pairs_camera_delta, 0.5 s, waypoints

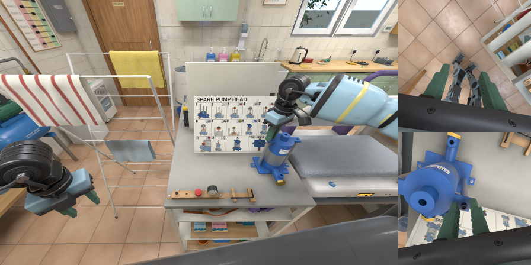R 294 17 557, 0 77 64, -86 32 -39, 18. L -338 218 403, 1 76 65, 80 -39 46, 48. Base. Head -8 40. Camera 568, 0 -77 -64

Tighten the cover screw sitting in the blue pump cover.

R: position x=+0 y=+0 z=+0 rotation rx=+0.1 ry=+23.5 rz=+19.6 grip=-15 | L: position x=+0 y=+0 z=+0 | base forward=+0 left=+0 turn_left=+0.0
